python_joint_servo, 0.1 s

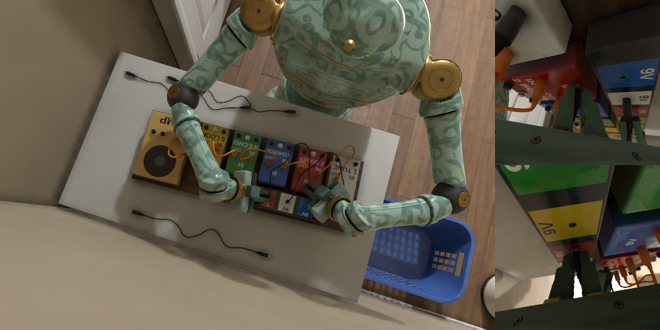R joints 80 29 -58 88 131 -99 -23, 541 -45 881, -19 64 -75, -96 -27 1, 10. L joints 83 38 -66 104 135 -98 -23, 469 68 880, -26 -55 -80, 90 -43 0, 10. Torso joints 196. Base. Camera 647 -59 1944, -16 -7 -98, -39 92 0
right.servo_j([1.393, 0.509, -1.013, 1.537, 2.289, -1.734, -0.403])
right.gripper.move(0.010)
left.servo_j([1.448, 0.665, -1.144, 1.821, 2.356, -1.704, -0.406])
left.gripper.move(0.010)
torso.move(0.196)
base.move(0.000, 0.000, 0.000)

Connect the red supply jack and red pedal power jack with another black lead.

right.servo_j([1.382, 0.504, -1.019, 1.525, 2.278, -1.736, -0.414])
right.gripper.move(0.000)
left.servo_j([1.430, 0.657, -1.152, 1.815, 2.328, -1.699, -0.415])
left.gripper.move(0.000)
torso.move(0.195)
